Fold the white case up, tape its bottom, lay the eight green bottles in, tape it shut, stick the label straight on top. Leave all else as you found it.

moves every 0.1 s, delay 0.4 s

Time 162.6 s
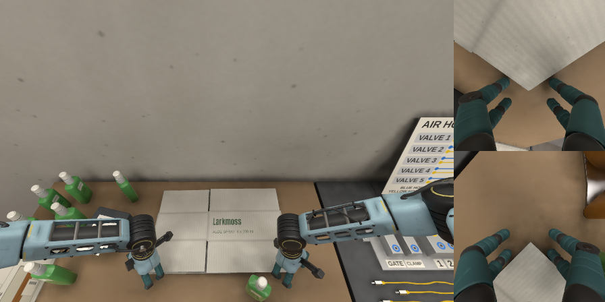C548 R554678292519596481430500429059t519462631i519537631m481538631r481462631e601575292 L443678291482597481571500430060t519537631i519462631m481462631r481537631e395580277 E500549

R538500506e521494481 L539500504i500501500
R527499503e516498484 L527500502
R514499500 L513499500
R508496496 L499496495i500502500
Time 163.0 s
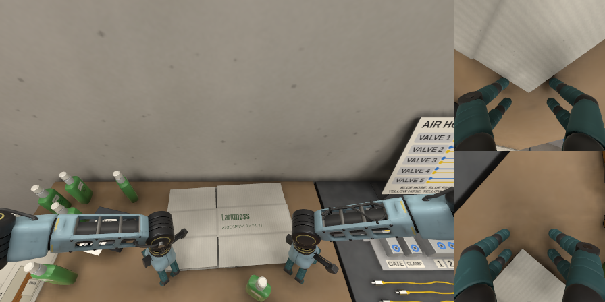C548 R566678295518597482430500429059t519462631i519537631m481538631r481462631e609572288 L455678293482596481572500430061t518538631i519461631m481462631r481537631e403585283 E500549

R507492493 L493493492
R506492493 L492493492
Li500500501
Li500499500
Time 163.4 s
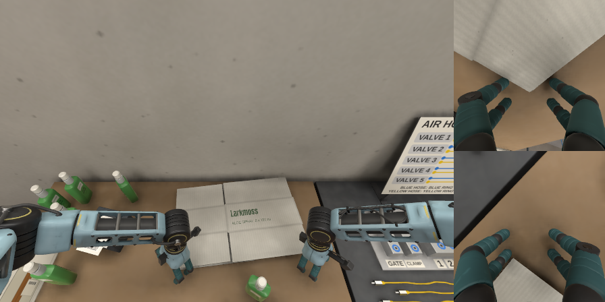C548 R573677296519597481430500428059t519462631i519537631m481538631r481462631e613571283 L462677294482596481572500431061t518538631i519461631m481462631r481537631e407587285 E500549

R500500499
hold
hold
hold
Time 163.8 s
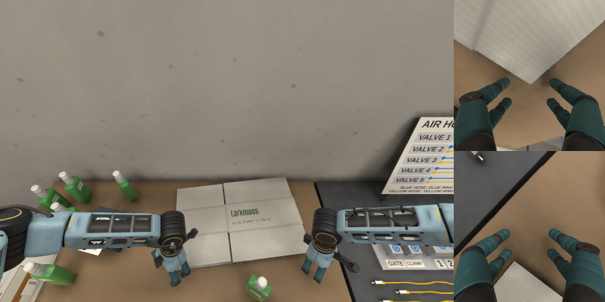C548 R575675294519597482430500428059t519462631i519537631m481538631r481462631e615569281 L460675292482597481572500431060t518538631i519462631m481462631r481537631e405586284 E500549

hold
R499500498 L499500498
hold
hold
hold
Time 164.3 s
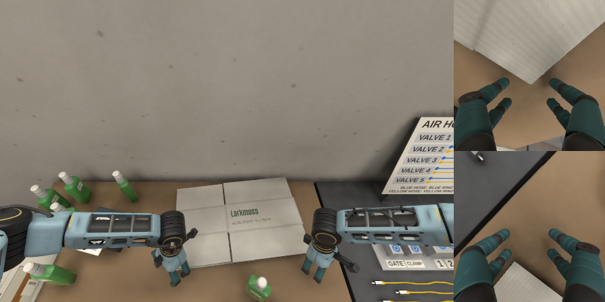C548 R575675294519596482430500428059t519462631i519537631m481538631r481462631e615569281 L460675292482597481572500431061t518538631i519462631m481462631r481537631e405586284 E500549

R501479498t500505500i500495500m500495500r500505500 L498479498t500495500i500505500m500505500r500495500
R503460500501502502500 L497461500501498498500
R508452518503511512500t500505500i500495500m500495500r500505500 L496453516503490490500t500495500i500505500m500505500r500495500
R512457538504521522500t500505500i500495500m500495500r500505500 L496460535504482480500t500495500i500505500m500505500r500495500
R515464555504528530500t500505500i500495500m500495500r500505500 L496466552504475473500t500495500i500505500m500505500r500495500
R516466562503530532500t500505500i500495500m500495500r500505500 L495469561503473469500t500495500i500505500m500505500r500495500
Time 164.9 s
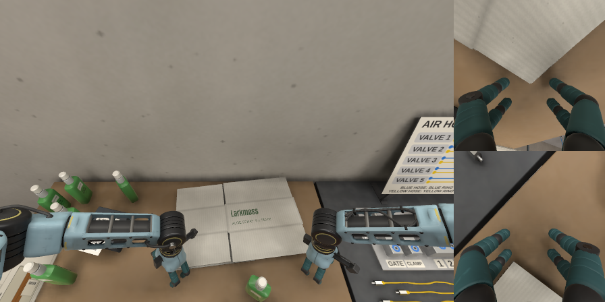C548 R575672294519596482430500428055t519465631i519536631m481536631r481464631e618567279 L460672291482597481572500431056t518536631i519463631m481464631r481536631e403583283 E500549

R517468562501529532500t500505500i500495500m500495500r500505500 L495469564501472468500t500495500i500505500m500505500r500495500
R516469561499528531500t500505500i500495500m500495500r500505500 L494468565499472468500t500495500i500505500m500505500r500495500
R516469559496527532500t500505500i500495500m500495500r500505500 L495468564497473467500t500495500i500505500m500505500r500495500
R515469559494527533500t500505500i500495500m500495500r500505500e489509520 L495468563495474466500t500495500i500505500m500505500r500495500
